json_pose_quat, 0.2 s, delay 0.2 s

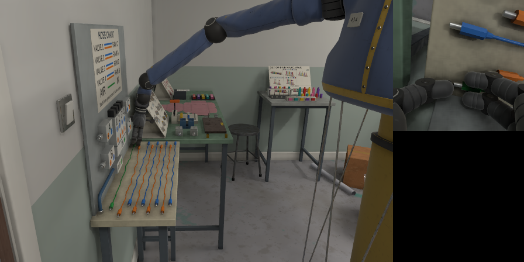R 832 -819 8, 22 0 -98, 1 100 0, 13, tips 0 -18 159, 15 17 160, -15 17 160. Base. Camera 870 772 606, -22 -92 -32, -97 23 1
{"arm": {"position": [0.832, -0.819, 0.008], "rotation": [0.110, 0.003, 0.994, 0.002], "gripper": 0.013, "thumb": [0.000, -0.018, 0.159], "index": [0.015, 0.017, 0.160], "middle": [-0.015, 0.017, 0.160]}, "base": [0.000, 0.000, 0.000]}

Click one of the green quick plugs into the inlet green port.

{"arm": {"position": [0.817, -0.822, 0.007], "rotation": [0.060, 0.046, 0.997, -0.002], "index": [0.015, 0.017, 0.161], "middle": [-0.015, 0.017, 0.161]}}
